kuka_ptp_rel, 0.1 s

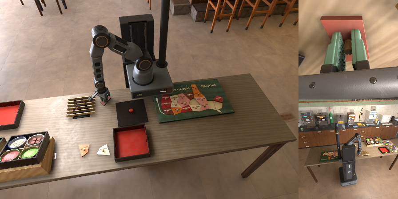R joints 85 41 132 -2 7 -40, 87 -303 12, 0 1 -100, -68 -73 0, 13. Torso joints 565. Base. Camera 1076 -150 1148, -63 12 -77, 19 98 0

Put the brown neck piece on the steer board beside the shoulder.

PTP_REL {A1 0.02, A2 0.05, A3 0.00, A4 0.00, A5 -0.05, A6 -0.02}
GRIP(0.0)
